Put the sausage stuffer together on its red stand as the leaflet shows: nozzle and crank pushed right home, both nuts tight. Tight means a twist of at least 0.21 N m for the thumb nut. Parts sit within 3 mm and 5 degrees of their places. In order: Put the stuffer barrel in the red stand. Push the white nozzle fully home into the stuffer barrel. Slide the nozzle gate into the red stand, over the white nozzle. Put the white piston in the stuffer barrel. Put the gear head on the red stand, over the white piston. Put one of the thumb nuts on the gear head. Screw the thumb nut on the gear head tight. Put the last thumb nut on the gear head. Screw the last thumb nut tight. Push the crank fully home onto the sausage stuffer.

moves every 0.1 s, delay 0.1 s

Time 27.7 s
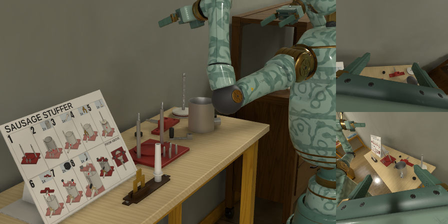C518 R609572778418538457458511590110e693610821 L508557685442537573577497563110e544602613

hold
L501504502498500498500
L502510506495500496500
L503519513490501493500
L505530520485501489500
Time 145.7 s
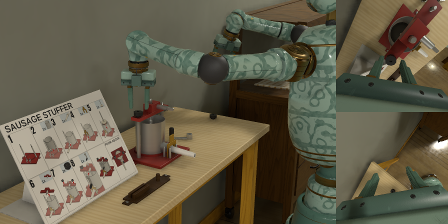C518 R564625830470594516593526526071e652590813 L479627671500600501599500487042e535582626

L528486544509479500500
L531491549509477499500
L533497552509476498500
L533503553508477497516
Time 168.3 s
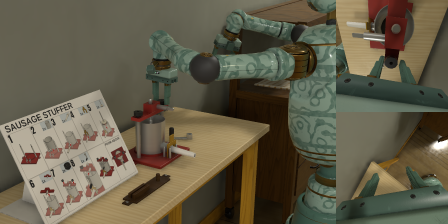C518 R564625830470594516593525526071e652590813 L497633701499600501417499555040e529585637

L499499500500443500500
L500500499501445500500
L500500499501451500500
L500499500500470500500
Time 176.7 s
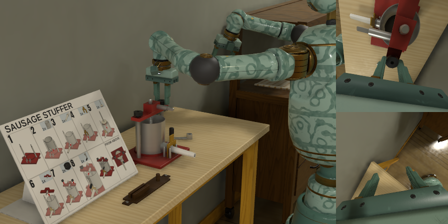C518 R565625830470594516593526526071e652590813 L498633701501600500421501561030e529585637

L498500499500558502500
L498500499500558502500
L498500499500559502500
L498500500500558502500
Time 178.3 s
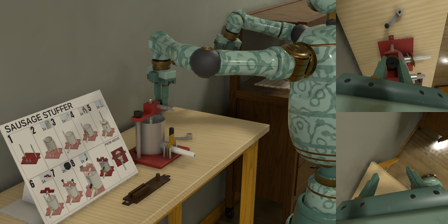C518 R564625830470594516593525526071e652590813 L497634700500600499561500420030e530580637

L500500501501556501500
L500500501501550501500
L500500501501531501500
L500500500501511501500
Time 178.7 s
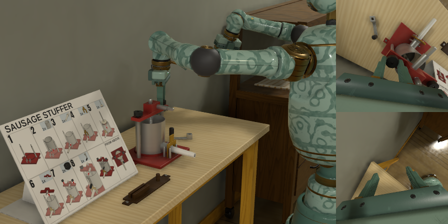C518 R564625830470594516593525526071e652590813 L497634701500600500473500404030e530579637

hold
hold
L500500500501500500510
hold
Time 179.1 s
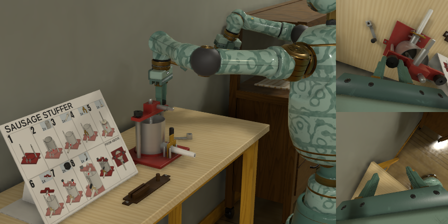C518 R564625830470594516593526526071e652590813 L497634701500600500463500407030e530579637

hold
L500499500500500501500
L501499500500496501500
L501499499500479500500
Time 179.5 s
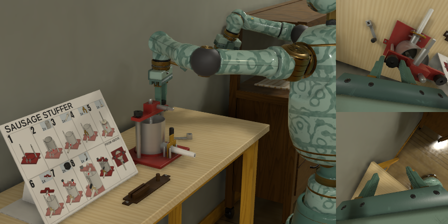C518 R564625830470594516593525526071e652590813 L497634701499600500464500407040e530579636

L500500499500460500500
L500500499501450500500
L501499499501448500500e499499499
L501499499501446500500
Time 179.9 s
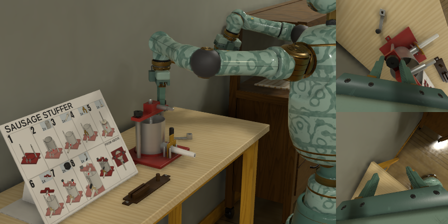C518 R564625830470594516593525526071e652590813 L497634700499600500523501403040e530580636

L501499500501446500500
L501500499501447499500
L501499499501447499500
L501499500500447500500
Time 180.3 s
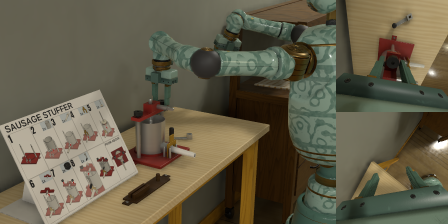C518 R564625830470594516593525526071e652590813 L497634700499600500581501442040e530581636

L501500500500448500500
L501500500500447500500
L501499500501447500500
L501499500501447500500
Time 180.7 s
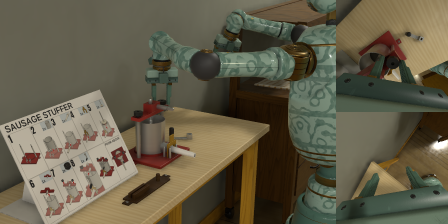C518 R564625830470594516593525526071e652590813 L497634700499600499598501518040e530582636

L502500500500447500500e500498499
L501500500500446500500
L501499500501447500500
L501499500501447499500
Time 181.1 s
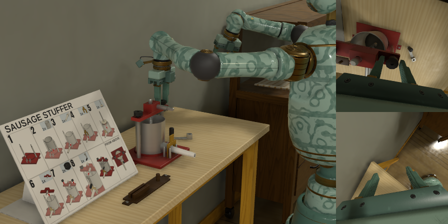C518 R564625830470594516593525526071e652590813 L498634700499600500554501584040e530582636

L500499500500448499500
L500500501500447500500
L501500501500447500500
L501499500501450500500
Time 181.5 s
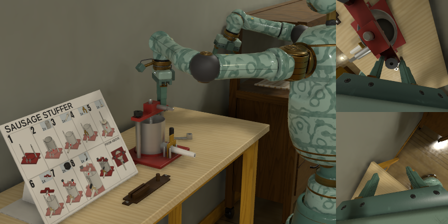C518 R564625830470594516593525526071e652590813 L498634701500600500467500594040e529584637

L500499500501454500500
L500500499500472500500
L500500500500490500460
hold
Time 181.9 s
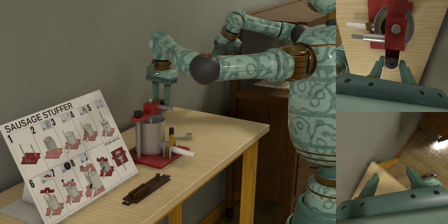C518 R564625830470594516593525526071e652590813 L497634701500600500423499564040e529585636

hold
hold
L499499500500504500500
L500499500500524500500
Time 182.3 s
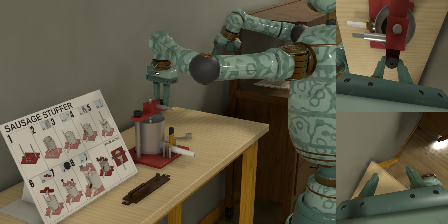C518 R564625830470594516593526526071e652590813 L498634700500600500423500563030e530585636

L500499500500545501500
L500499500500554501500
L500499500500557501500
L500499500499558501500e500494500
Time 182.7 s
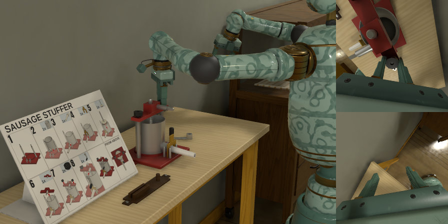C518 R564625830470594516593525526071e652590813 L498634700500600500469500595030e530585636

L500499499499558501500
L499499499500557501500
L499499499500555501500
L499499499500547502500
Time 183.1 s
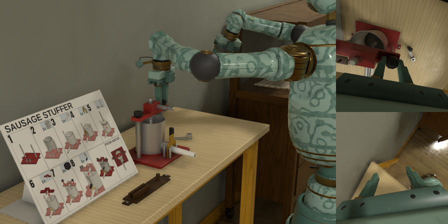C518 R564625830470594516593525526071e652590813 L498634700501600500553500585030e530583636

L499499499500537502500
L499499499500528501500
L499499499500522501500
L499499499500520501500
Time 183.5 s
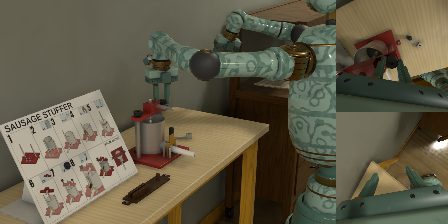C518 R565625830470594516593526526071e652590813 L498634700501600500593499537030e530582636

L499499499500519502500
L499499499500519502500
L499499499500519501500
L499499499500519502500
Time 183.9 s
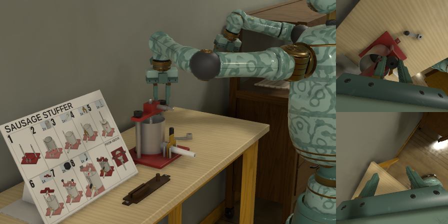C518 R564625830470594516593525526071e652590813 L498634700501600500599499512030e530582636

L499499499500520502500
L498499499500520502500
L498499499500519501500
L500500499500497500500
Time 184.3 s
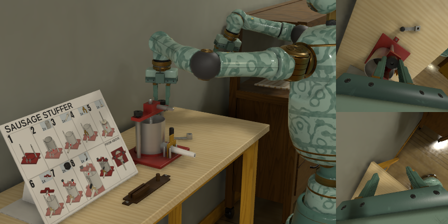C518 R565625830470594516593526526071e652590813 L498634700500600500598500480030e530582636

hold
hold
hold
hold
L500499499500504500500
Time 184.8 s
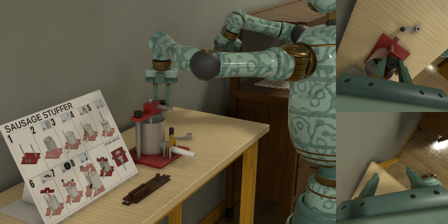C518 R564625830470594516593526526071e652590813 L498634700500600500599500484030e530582636

L500499499500509500500
L500499499500508500500
hold
hold
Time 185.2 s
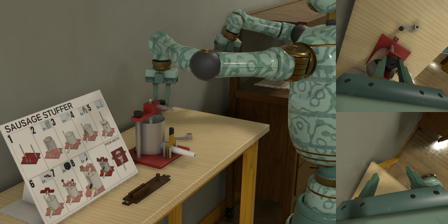C518 R564625830470594516593525526071e652590813 L498634700501600500597499478030e530582636

L500499500500502500512
hold
L500500499500501500500
L501500499
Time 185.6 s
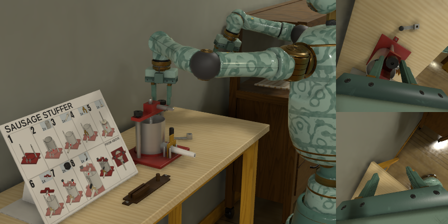C518 R564625830470594516593525526071e652590813 L498634700501600500597499476042e530582636

L501499500
L501495500500498500500
L501490500500497500500
L502484501500498501500
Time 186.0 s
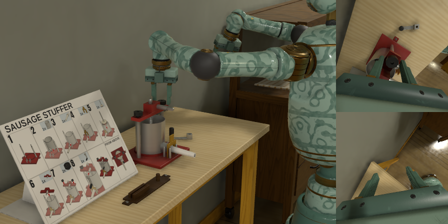C518 R564625830470594516593525526071e652590813 L498633700501600500598499478042e530582636

L503481505501498502500
L508487513502497505500
L514497522502495507500
L518512527500492507500
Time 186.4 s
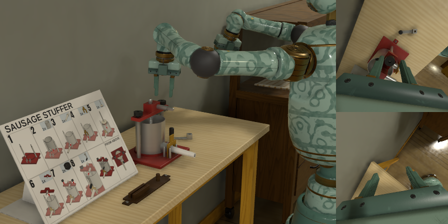C518 R564625830470594516593525526071e652590813 L500627704495600502598505482042e530580637

L521524530498490505503
L523534529495490502500
L524540526492490499500
L524544521489490497500
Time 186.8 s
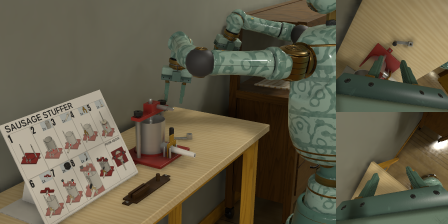C518 R564625830470594516593525526071e652590813 L510639717489599495599511496045e527582646

L525544518487491495500
L523539514487492494500
L521533510488493494500
L515522506491495495500
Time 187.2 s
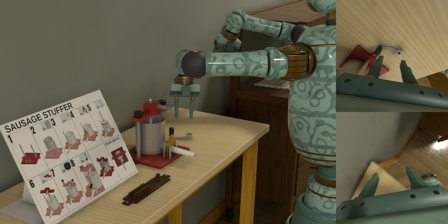C518 R564625830470594516593525526071e652590813 L520657724498597474600504508045e524588666

L509512503494498497500
L504505501498499499500
hold
hold
